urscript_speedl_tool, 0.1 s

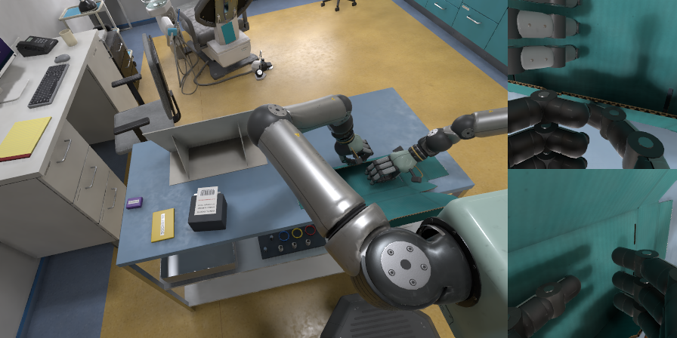R 336 864 587, -73 67 -10, -66 -74 -12, 27, tips 0 -19 142, 23 26 146, 0 25 147, -23 26 147. L 265 822 645, 34 94 6, -93 34 -14, 0, tips 0 0 145, 23 -11 108, 0 -11 108, -23 -11 108. Base. Camera 893, -10 78 61, 99 13 0

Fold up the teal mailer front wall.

speedl(in_tool([0.000, 0.000, 0.000, 0.00, 0.00, 0.00]), a=5) # right
rq_move(110) # right
set_thumb([0.000, 0.000, 0.000]) # right
set_index([0.000, 0.000, 0.000]) # right
set_middle([0.000, 0.000, 0.000]) # right
set_ring([0.000, 0.000, 0.000]) # right
speedl(in_tool([0.000, 0.000, 0.000, 0.00, 0.00, 0.00]), a=5) # left
rq_move(254) # left
set_thumb([0.000, 0.000, 0.000]) # left
set_index([0.000, 0.000, 0.000]) # left
set_middle([0.000, 0.000, 0.000]) # left
set_ring([0.000, 0.000, 0.000]) # left
set_base([0.000, 0.000, 0.00])
